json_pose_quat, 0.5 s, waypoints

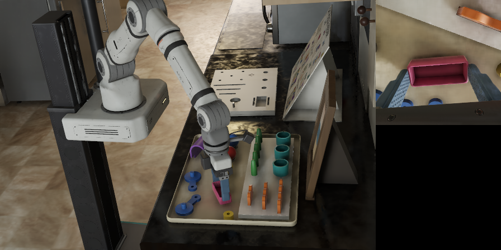R 514 -432 33, 0 0 -100, 49 -87 -1, 79. Base. Camera 871 -1665 939, -29 83 -48, 96 27 -11
{"arm": {"position": [0.514, -0.432, 0.033], "rotation": [0.003, -0.968, -0.251, 0.000], "gripper": 0.079}, "base": [0.000, 0.000, 0.000]}

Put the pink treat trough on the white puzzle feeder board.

{"arm": {"position": [0.515, -0.425, 0.064], "rotation": [0.002, -0.967, -0.256, 0.000], "gripper": 0.069}}
